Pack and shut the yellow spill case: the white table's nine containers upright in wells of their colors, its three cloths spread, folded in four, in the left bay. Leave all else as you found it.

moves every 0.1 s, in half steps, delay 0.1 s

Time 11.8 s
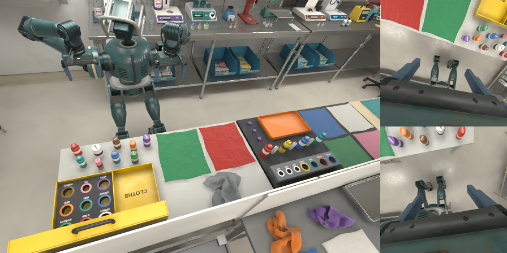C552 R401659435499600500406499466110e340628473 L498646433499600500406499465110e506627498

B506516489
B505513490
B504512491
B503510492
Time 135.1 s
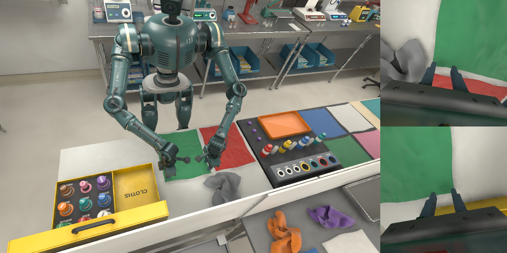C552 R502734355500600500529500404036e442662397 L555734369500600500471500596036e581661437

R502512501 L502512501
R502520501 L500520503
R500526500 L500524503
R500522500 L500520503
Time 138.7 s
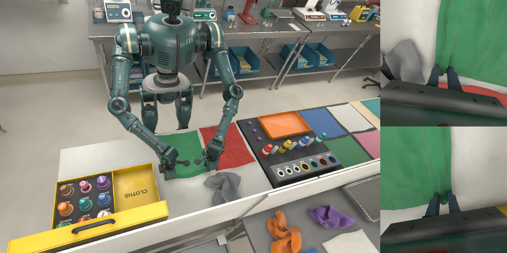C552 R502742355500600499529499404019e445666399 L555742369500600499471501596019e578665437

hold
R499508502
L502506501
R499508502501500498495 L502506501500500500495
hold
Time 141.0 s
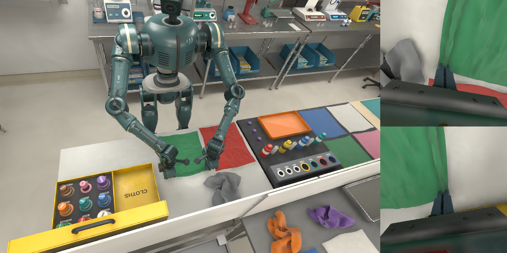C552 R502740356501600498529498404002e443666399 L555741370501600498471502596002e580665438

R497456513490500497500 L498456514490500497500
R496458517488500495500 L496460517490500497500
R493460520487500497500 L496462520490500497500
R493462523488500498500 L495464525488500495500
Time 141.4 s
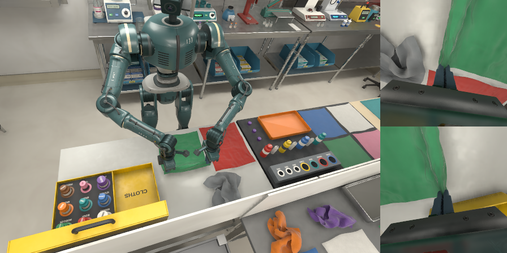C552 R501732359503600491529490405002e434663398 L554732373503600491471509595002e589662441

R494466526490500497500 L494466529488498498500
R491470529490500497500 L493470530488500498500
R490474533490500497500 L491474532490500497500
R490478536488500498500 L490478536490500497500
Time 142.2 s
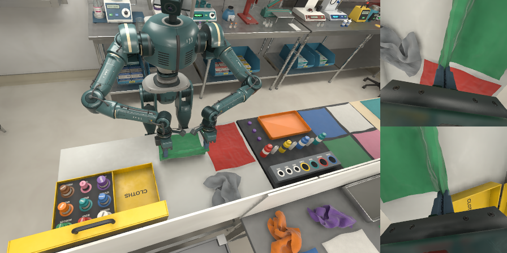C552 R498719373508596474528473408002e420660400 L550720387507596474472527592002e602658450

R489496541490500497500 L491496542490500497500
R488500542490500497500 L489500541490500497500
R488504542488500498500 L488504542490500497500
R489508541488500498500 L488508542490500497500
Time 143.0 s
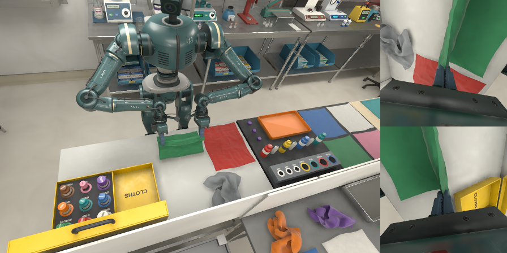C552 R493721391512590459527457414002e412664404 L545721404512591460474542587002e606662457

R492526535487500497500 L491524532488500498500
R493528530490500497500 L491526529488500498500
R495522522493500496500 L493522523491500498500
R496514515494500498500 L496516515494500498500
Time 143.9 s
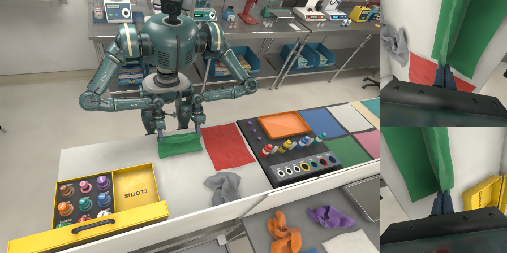C552 R491728400515585450525447419002e410671409 L543729414515585450475552581002e605669461

R499504502 L500506503
R498510506 L500510506498500499500
R498518512497500500500 L499516510
R498522514496500499500 L500522513497500500500
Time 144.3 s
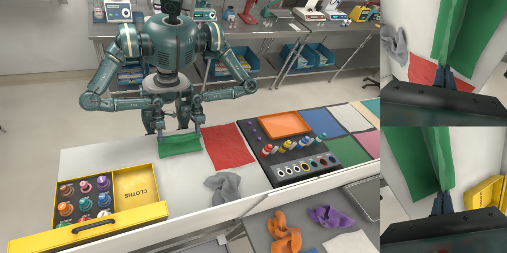C552 R490729401515585449525447419002e410671410 L543730415516585449476553581002e605670461

R498522514 L500524513496498499500
R498522514498500499500 L500522513496498499500
R497524513496500499500e503510505 L498522514496500499500
R497522513 L500522513
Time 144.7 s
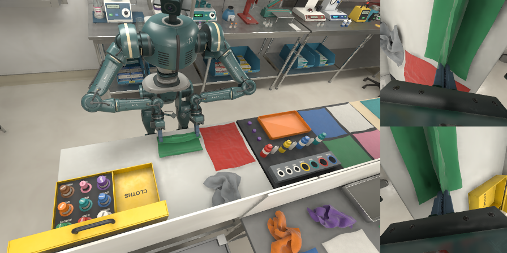C552 R490734404516584447525445420002e410674412 L542735417517583447475555580002e604673463

R498516512 L499518510
R498512509498500499500 L500510506498500499500
L500504503
hold
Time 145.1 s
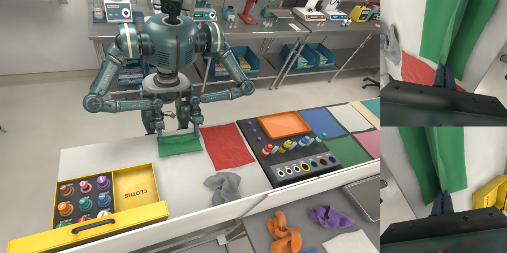C552 R489738406517582446524443421002e411676413 L542738419517583446476556579002e604675465

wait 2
R498500499500500500520 L501500498500500500520
hold
R500500500
L500500500
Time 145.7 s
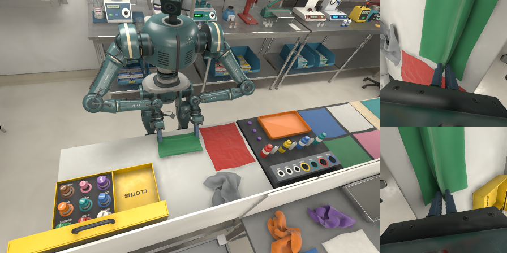C552 R489738406517582446524443421014e411676413 L542738419517583446476556579013e604675465

hold
hold
hold
hold
R497496510 L497496510e500498497
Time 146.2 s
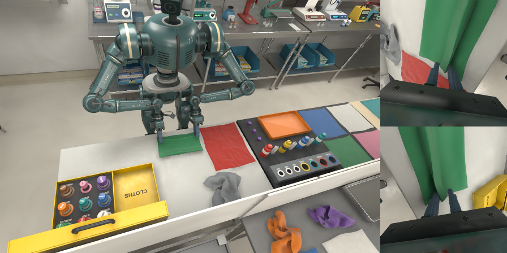C552 R489738406517582446524443421022e411676413 L542738419517582446476557579022e604675465

R495492522 L492492522
R492486535 L490486533
R489480538502502501500 L489482541502500501500
R491474529512502505500 L491474532510500503500
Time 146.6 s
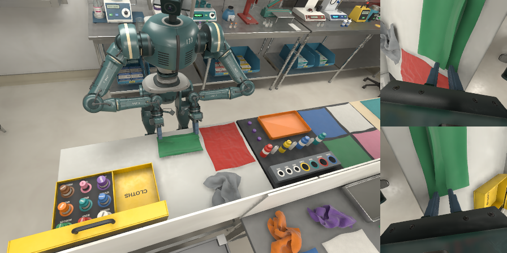C552 R488736412517583446524444421022e410677414 L541736425517583446476556579022e604675465

R496468517522500508500 L494470519519500506500
R499462504526500509500 L499464507525500508500
R498458499526500509500 L502460501528500508500
R499460489528500508500 L507458495528500508500e514462483
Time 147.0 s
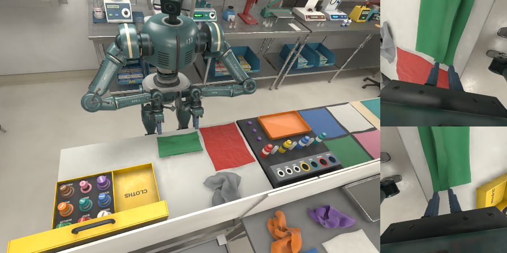C552 R487728415512591460526458413022e410675412 L540729428513590459473543586022e606673465

R498466480528500508500 L511462491526500506500e517460486
R500468472525500508500 L517466483525500508500e516460490
R502468467522500508500 L521468478525500508500e516462493
R501468464522500508500 L524468475523500507500e512468495
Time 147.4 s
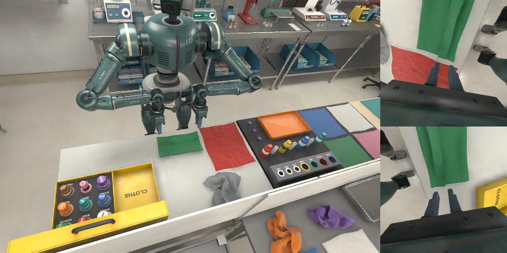C552 R487721411507597476528475407022e410668407 L542722426508596474471527592022e609665462

R501470464522500505500 L521468476522500505500
R501470464522500505500 L521468476522500505500
R500470466520500507500 L522468477522500505500
R501474474516500506500 L518476481516500506500
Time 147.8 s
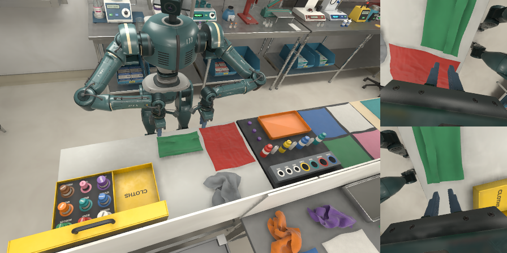C552 R487713402502600494529493405022e411662404 L547713420502600493470507595022e611658461

R501484483510500503500 L510484488510500503500
R499492492e502488494 L505492494
hold
L500500500500500500500
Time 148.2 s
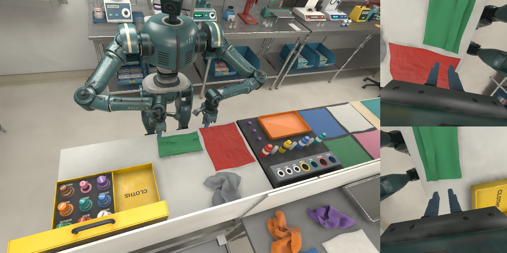C552 R487710399499600500529500404022e413659402 L549710418500600500470500596022e612656459

hold
R502502501500502500540
R504504501500508500540
R510506501500514500540
R517510501500524500540
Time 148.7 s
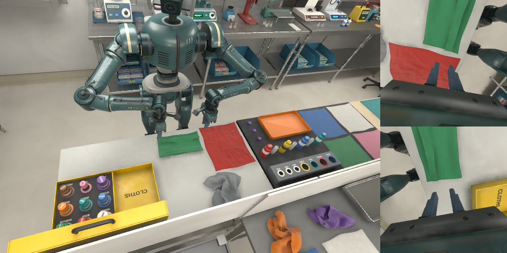C552 R488711399499600500527500404034e413659402 L549710418500600500471500596022e612656459

R521514502500532500540
R523516504500534500540
R522514505500534500540
R520514504498534499540
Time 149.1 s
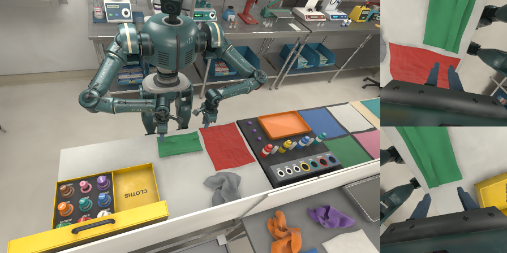C552 R492713399499600500506500400070e417662401 L549710418500600500470500596022e612656459

R521514502498536499500
R524516502500536500500
R523516504500534500500
R523514504500534500500
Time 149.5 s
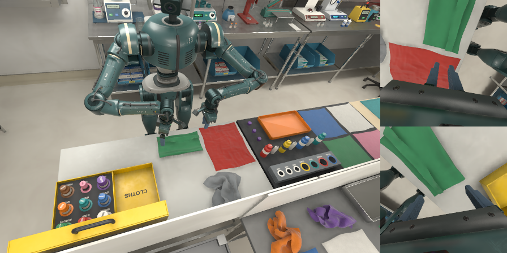C552 R497717400500600500479500402106e422666402 L549710418500600499471500596022e612656459

R521514502500534500500
R523514504500534500500
R523514504498534499500
R520514504498536499500
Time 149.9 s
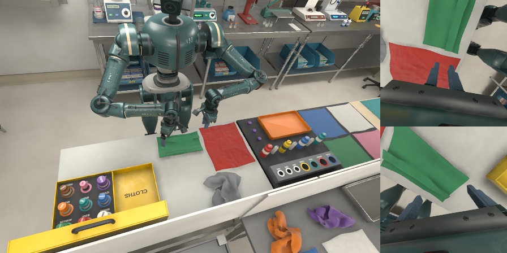C552 R501720401499600500455500411110e427670402 L549710418500600500471500596022e612656459

R517514501500536500500
R514512502500534500500
R516512503500534500500e514510502
R519514503500534500500
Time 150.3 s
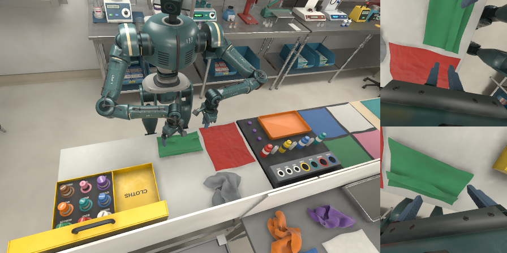C552 R505723401500600500433500426110e431673404 L549710418500600500471500596022e612656459

R523518504500534500500
R532530506500534500500
R539540507498534499500
R538544508498534499500
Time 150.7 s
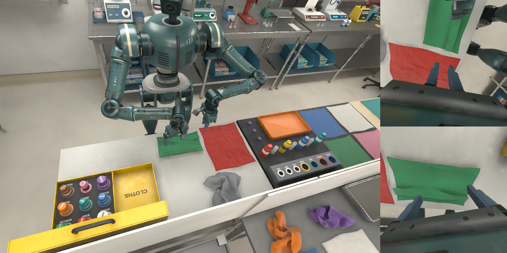C552 R511727402500600500416500446110e436677405 L549710418500600500470500596022e612656459

R532540509500534500500
R522528505500526500500
R516518503500516500500
R507510501500508500500
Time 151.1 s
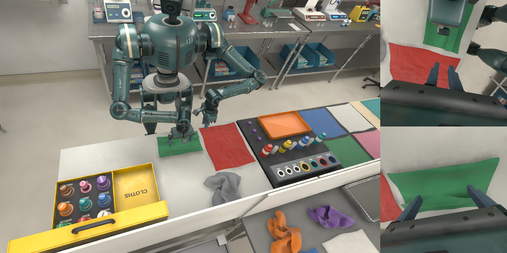C552 R517735404500600500406500467110e443682409 L549710418500600499470500596022e612656459

hold
hold
hold
R499504502
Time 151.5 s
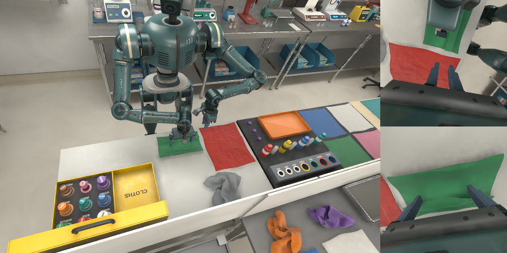C552 R518737404500600500404500471110e444683410 L549710418500600499471500596022e612656459

R499512504
R496518507498500499500
R495520512
R493514518
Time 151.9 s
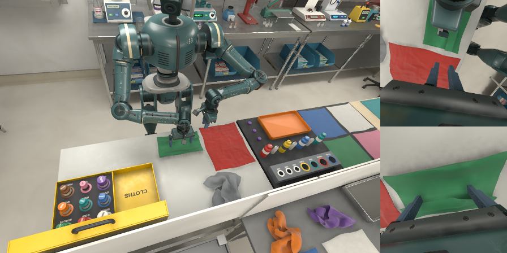C552 R518739405500600500404500471110e443684410 L549710418500600500471500596022e612656459

R493506523
R492502528
R492500528
R491500526
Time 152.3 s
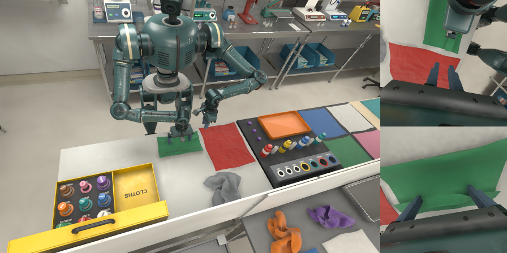C552 R516741410501600500404500471110e441686412 L549710418500600500471500596022e612656459

R491500526
R492502528
R492500528
R492500528e492500504
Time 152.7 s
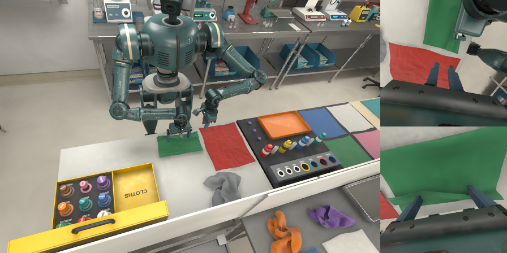C552 R515741416500600500404500471110e440687414 L549710418500600500470500596022e612656459

R491500526
R491500526
R492502528
R492500528
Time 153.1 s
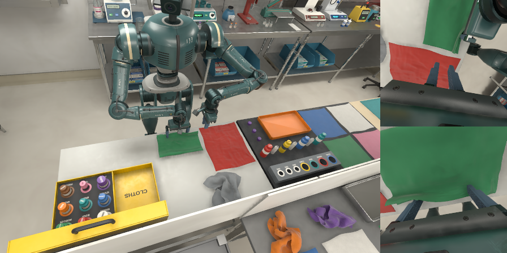C552 R513741421500600500404500471110e438688415 L549710418500600499470500596022e612656459

R492496525
R493490520
R494482516
R497476510
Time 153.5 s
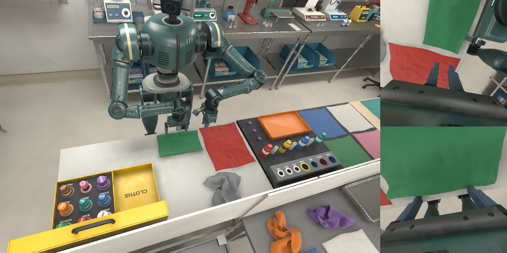C552 R511740427500600500404500471110e437689416 L549710418500600500470500596022e612656459

R499472502
R502474494
R503476490
R506478484
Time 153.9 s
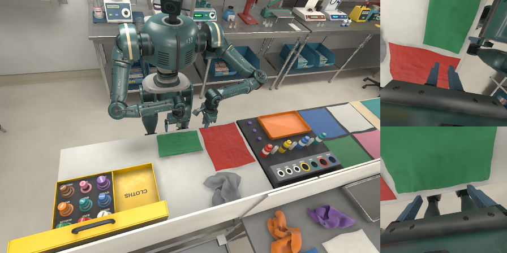C552 R511734427500600500404500471110e437688415 L549710418500600500471500596022e612656459

R506478481
R506478481
R506480481
R506480481
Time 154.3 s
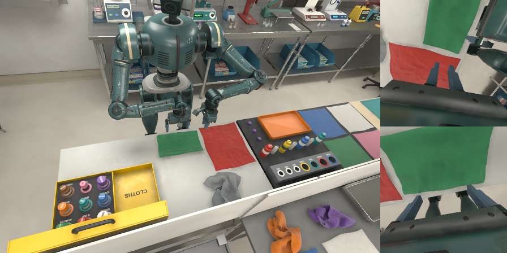C552 R512729423500600500404500471110e438686413 L549710418500600499471500596022e612656459

R506478481
R507478482
R506480484e506486484
R503484487e503482484
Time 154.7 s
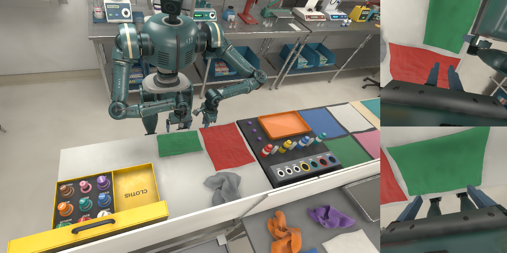C552 R514724419500600500404500471110e440684411 L549710418500600500471500596022e612656459

R502490491e502484486
R502496494e499490492
hold
hold
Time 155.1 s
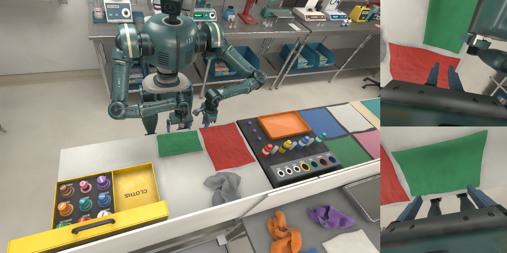C552 R514723418500600500404500471110e441681408 L549710418500600500471500596022e612656459

hold
R500502500500500500460 L498504493502508501522
R500504500498500499460 L496506486502516501500
R500508500498500499460 L494510476500524503500
R500510503497500500460 L491512471500532503500
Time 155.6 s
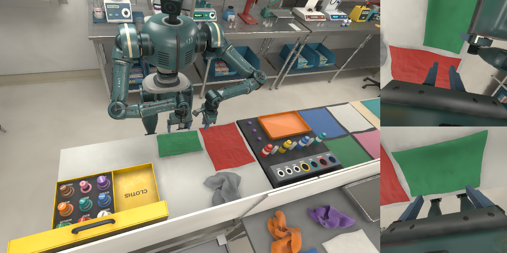C552 R514723417501600499404501471099e440681408 L549711417499600500476500597032e611656459

R500510503497500500460 L490512468502536504500
R502510501498500499463 L490512468502536504500
R500510500498500499500 L490514468502534504500
R500510500496500499500 L492514469500534503500
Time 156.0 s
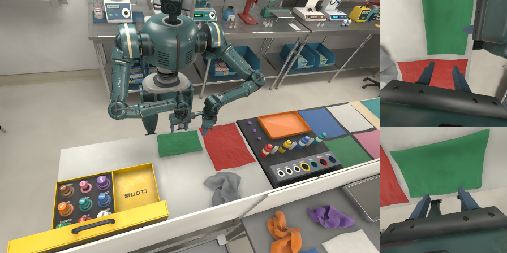C552 R514725418501600498404500471068e440682409 L547713411497600501498499600044e608656455

R500508500 L492512469500534503500
R500508503497500500500 L490512468502536504500
R500510503497500500500 L490514468502536504500
R502510501 L490514468500534506500
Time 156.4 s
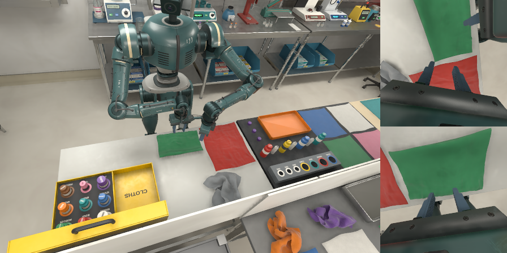C552 R514727418502600495404500471044e440683410 L545716403495600503527498596044e604657450

R500510500498500499500 L491512471499534504500
R500510500497500497500 L489512475500534503500
R500510500 L487512478502534504500
R502510501497500500500 L486514480502536504500
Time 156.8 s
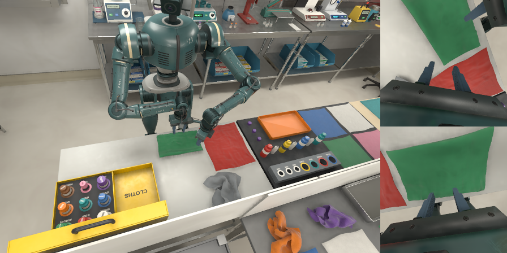C552 R514729418502600494404500471044e439683410 L543719397493600505548499588044e599657447

R502510501497500500500 L480518480500536503500
R500508503496500499500 L471522481500534503500e465502476
R499508502 L461526488502534501500e461504475
R500510500498500499500 L455528494502534501500
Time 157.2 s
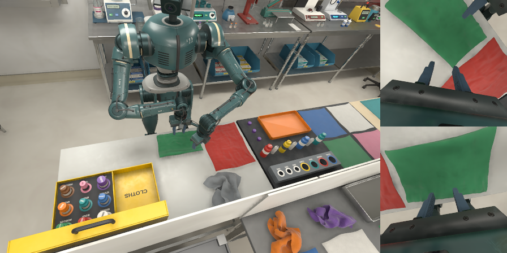C552 R514731418503600491404500471044e439684411 L539723392493599508572500570044e593658442

R500510500498500499500 L452530501502536501500
R502510501496500499500 L451530503502536501500
R502510501 L449530504502534501500
R500510500498500499500 L452528504502532501500
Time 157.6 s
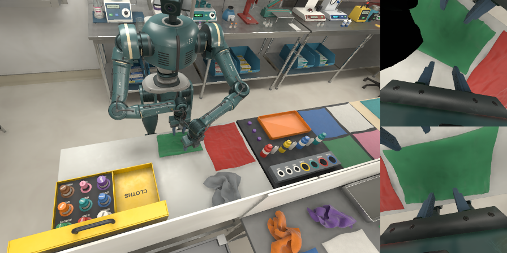C552 R514733419503599490404500471044e439685412 L530729392494599511586499551044e583661437

R500506500498500499500 L463522503500526503500
R499504502 L476514501500518503500
L489506501500508500500
hold
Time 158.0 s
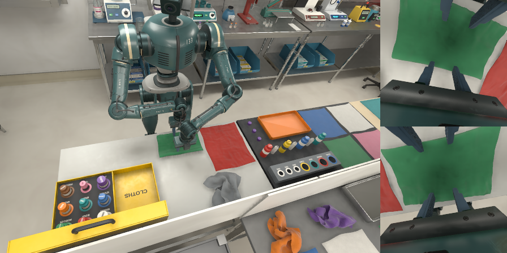C552 R514735419504599488404500471044e439686412 L520735392496599513595500530044e576663435

L500500500
hold
R501502498
R501506498498502499500 L500506500500502500500
R500510500497504500500 L499512502502506501500
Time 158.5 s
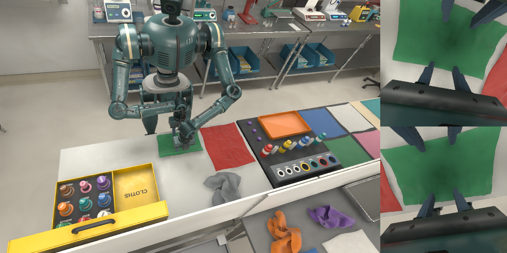C552 R514736419504599488404500471044e439686412 L520735393496599513596500529044e575663435

R498516499497508500500 L497518503502508501500
R500520500497510500500 L497522503502508501500
R500518500497508500500 L497518503502508501500
R501512498498506499500 L497512503
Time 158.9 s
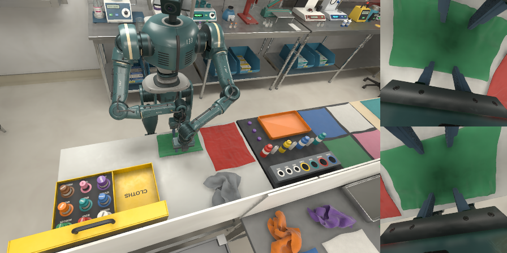C552 R514739419503599486403500477044e439687414 L519739393496599514597500524044e574665435

R500506500 L499506502500502500500
R498502499
hold
hold
hold
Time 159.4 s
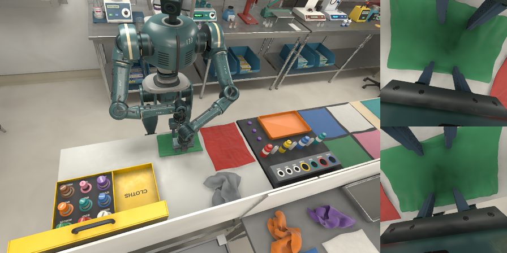C552 R514740418504599485402500478044e438688414 L519740393497599514598500522044e573666436

R500502500 L500504500
R500506500 L500506500
R500508500 L499508502
R501508498 L499508502
R501506498 L500508500
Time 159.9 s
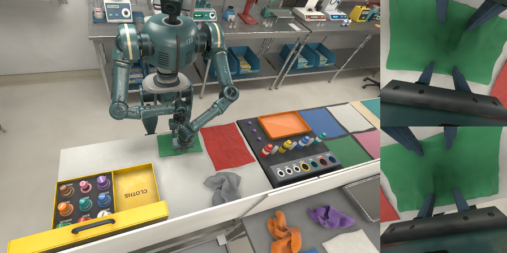C552 R514741418504599485402500478044e438688415 L519741393496599514598500522044e573666436

R500506500 L502508501
R500508500
L502506501
hold
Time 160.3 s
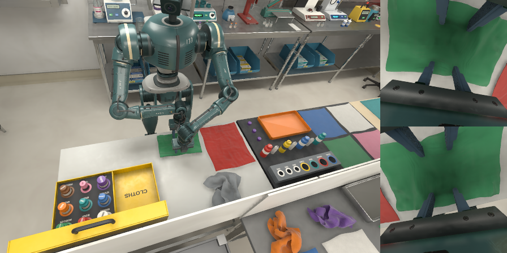C552 R515742418504599485402500478044e438688415 L519742394496599514598500522044e572666436

L502508501
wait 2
R500506500500500500490 L502508501503500500490
R500506500500500500490 L502506501503500500490
R498506499502500501496 L502506501501500498496
R498506499502500501504 L500508503500500500504
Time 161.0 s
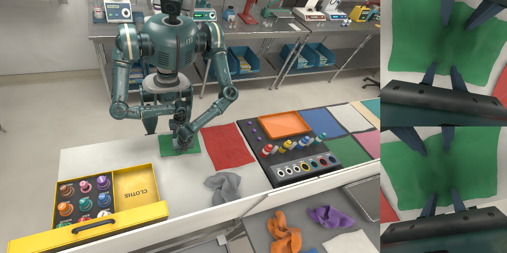C552 R515742418504599485402500478035e439688415 L519742393496599514598500522035e572667436

R498506499500500500495 L500508503500502500495
L502506501
hold
hold
